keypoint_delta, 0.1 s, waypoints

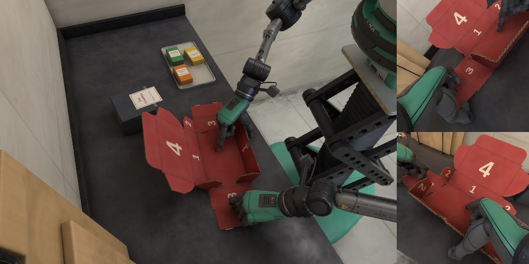R 111 732 531, 17 93 -34, -90 1 -45, 70, tips 15 -9 122, 15 108 123, 6 44 74, -10 40 66, -21 39 59. L 132 744 309, -11 99 3, 97 12 -20, 28, tips 16 -17 106, 16 -76 107, 6 -44 74, -10 -40 66, -21 -39 60. Base. Camera 743, 0 79 61, 100 0 0

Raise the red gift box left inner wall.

R499510500490499497518502511t498501500i499496501m500499499r500500500l501500499 L497485506492500489501500488t499499500i500500500m499500500r500500500l500500500 B500500500
